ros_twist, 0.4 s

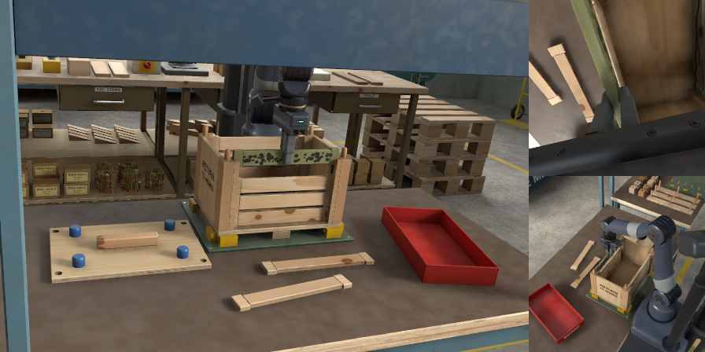R 455 -95 215, 0 1 -100, -100 0 0, 11. Base. Camera 1649 -642 635, -87 36 -34, 35 93 10

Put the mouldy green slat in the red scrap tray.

twist: {linear: {x: 0.004, y: 0.020, z: 0.153}, angular: {x: 0.00, y: 0.00, z: 0.04}}
gripper: {position: 0.000}
cmd_vel: {linear: {x: 0.000, y: 0.000}, angular: {z: 0.000}}
